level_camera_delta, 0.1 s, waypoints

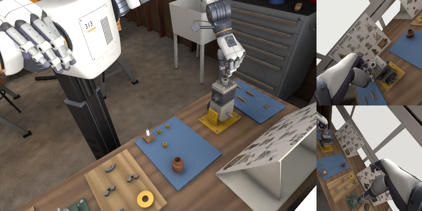R -240 173 363, 0 100 0, 91 0 -41, 96, tips 15 -12 123, 21 106 124, 4 106 125, -13 107 122, -28 104 102. L 209 451 654, 0 100 1, -36 -1 93, 2, tips 17 -35 124, 16 -59 124, 7 -44 63, -10 -41 57, -22 -41 52. Base. Camera 668, -7 67 74, 99 10 0

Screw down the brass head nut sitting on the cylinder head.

R500501500 L502500500499524500498t498488496i502510496m500500500r500500500l500499499 B500500500
